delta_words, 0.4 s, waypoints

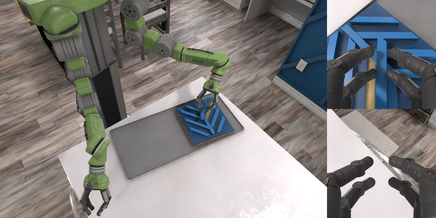R -257 991 253, -6 67 -74, -100 0 8, 22, tips 18 -19 147, 18 19 147, -18 18 146, -18 -18 147. L 229 1017 776, -29 73 -61, -91 -1 42, 21, tips 18 19 146, 18 -19 147, -18 -13 145, -18 14 145. Base. Camera 1108, 1 80 60, 100 -1 0

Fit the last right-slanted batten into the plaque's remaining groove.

R right 0 open 1t500500500i500500500m500501500r500499500 L right 33 down 7 away 22 ccw 1 close 1t500500500i500500500m500517492r500483493 B500500500
